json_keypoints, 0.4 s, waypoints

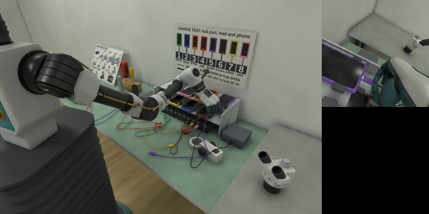R 536 -533 893, 18 -8 -98, -39 -92 0, 0, tips 17 37 106, 19 52 108, 7 44 68, -10 41 61, -21 40 55. Base. Camera -323 -632 1442, 78 35 -52, 39 -92 -4
{"arm": {"points": [514.0, -522.6, 1010.7, 540.0, -523.5, 893.2, 532.1, -541.9, 893.3], "thumb": [16.8, 37.0, 106.3], "index": [19.0, 51.9, 108.1], "middle": [6.7, 43.9, 68.3], "ring": [-9.5, 40.6, 60.8], "little": [-21.1, 39.8, 55.5]}, "base": [0.0, 0.0, 0.000]}

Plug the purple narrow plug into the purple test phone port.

{"arm": {"points": [521.3, -524.7, 1012.7, 547.1, -525.4, 895.1, 539.3, -544.0, 895.2], "thumb": [18.1, 46.2, 101.2], "index": [20.9, 43.1, 102.3], "middle": [6.6, 43.8, 68.1], "ring": [-9.6, 41.3, 60.2], "little": [-21.3, 40.0, 54.7]}, "base": [-0.1, 0.3, 0.001]}
